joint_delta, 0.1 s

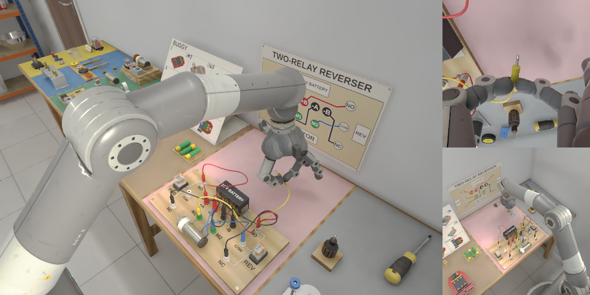R joints 14 38 12 72 -41 83 -3, 708 -124 952, 1 -15 -99, 93 -35 6, 1, tips 0 -16 158, 30 102 173, 0 9 160, -30 95 176. Torso joints 650. Base. Camera 212 -388 1553, 52 54 -66, 70 -72 -3

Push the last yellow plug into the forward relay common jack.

R506474534551480453347499t500505498i500497501m500493496r500500500
